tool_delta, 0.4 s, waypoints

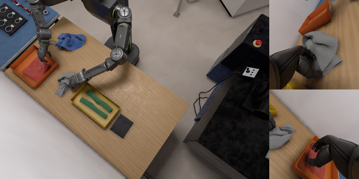R -641 1122 570, -3 100 -4, -55 -5 -83, 30, tips 13 18 105, 18 60 105, 3 61 105, -10 61 102, -23 62 92. L -465 1261 419, -3 100 0, 100 3 5, 38, tips 13 -14 104, 18 -65 106, 3 -65 106, -11 -65 103, -23 -67 92. Base. Camera 2095, 0 96 28, 100 0 0

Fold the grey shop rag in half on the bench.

R501500501t500500500i500500500m500500500r500500500l500501500 L500501504500500500498t500498500i500503500m500503500r500503500l500502500 B500500500
